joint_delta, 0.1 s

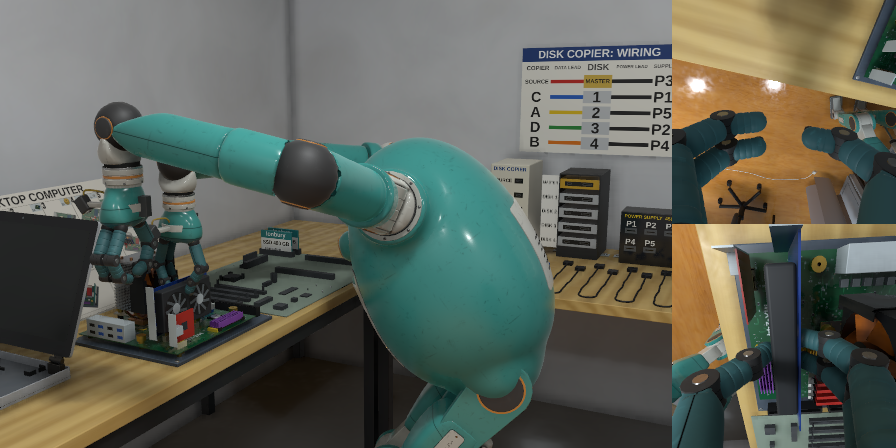R joints 131 -1 -72 48 -85 95 -84, 444 232 114, 2 -1 -100, 95 -31 2, 16, tips 0 -16 145, 12 18 146, -12 18 147. L joints 138 111 -98 99 -74 100 -83, 426 486 195, 0 0 -100, -15 -99 0, 27, tips 0 23 129, 12 -21 130, -12 -22 130. Torso joints 378. Base. Camera -87 1540 500, 17 -97 -19, -98 -18 -1

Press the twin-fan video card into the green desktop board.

R496503498509498497505485t500531482i500474488m500474488 L500500500500500500500501t500500500i500500500m500500500 B500500500
